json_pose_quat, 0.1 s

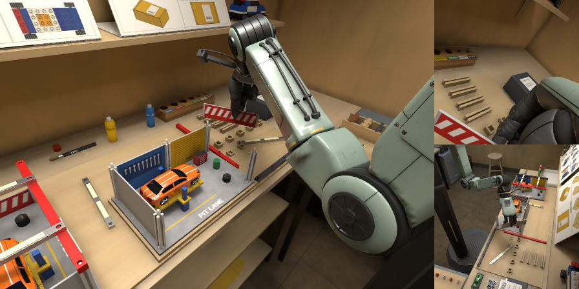R 233 -482 977, 3 -8 -100, -31 -95 6, 0, tips 19 46 148, 30 63 150, 8 64 150, -14 52 68. Base. Camera 326 148 1292, -6 -82 -57, -100 2 8
{"arm": {"position": [0.233, -0.482, 0.977], "rotation": [0.036, 0.987, -0.156, 0.023], "gripper": 0.000, "thumb": [0.019, 0.046, 0.148], "index": [0.030, 0.063, 0.150], "middle": [0.008, 0.064, 0.150], "ring": [-0.014, 0.052, 0.068]}, "base": [0.000, 0.000, 0.000]}

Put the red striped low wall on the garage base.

{"arm": {"position": [0.235, -0.458, 0.987], "rotation": [0.033, 0.973, -0.229, 0.021], "thumb": [0.021, 0.055, 0.145], "index": [0.030, 0.058, 0.148], "middle": [0.008, 0.060, 0.148], "ring": [-0.014, 0.051, 0.068]}}
